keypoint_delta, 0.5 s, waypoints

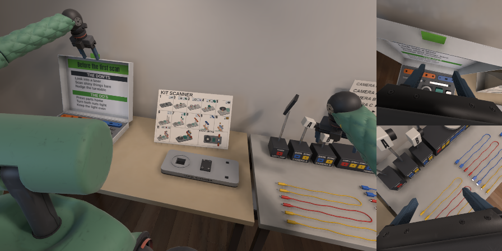R 596 424 645, 41 88 24, 71 -14 -69, 110. L -526 270 1169, 8 90 42, 98 1 -20, 68. Base. Camera 679, 3 50 86, 100 -6 0

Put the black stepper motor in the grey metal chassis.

R500500501500501499500501499 L557645424491516452490517451 B500500500
